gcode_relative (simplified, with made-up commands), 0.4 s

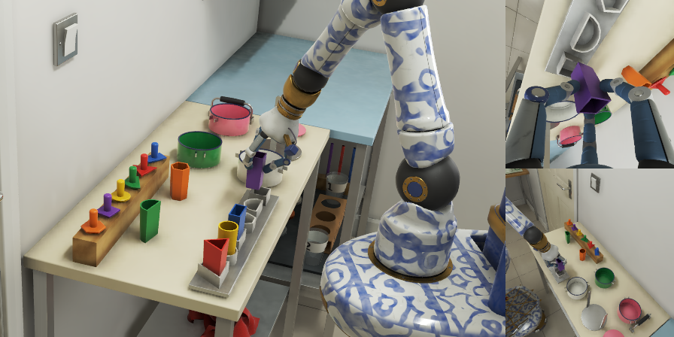R 299 -365 116, 32 -21 -92, 87 -32 37, 35, tips 0 -24 146, 22 12 147, -24 13 146. Base. Camera 612 1194 885, -17 -88 -44, -98 14 10

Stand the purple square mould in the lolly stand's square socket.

G91 G1 X-13.4 Y-6.5 Z-1.9 A-0.1 B0.2 C-0.4 S20.4
M100 (middle) 0.4 1.9 -0.2
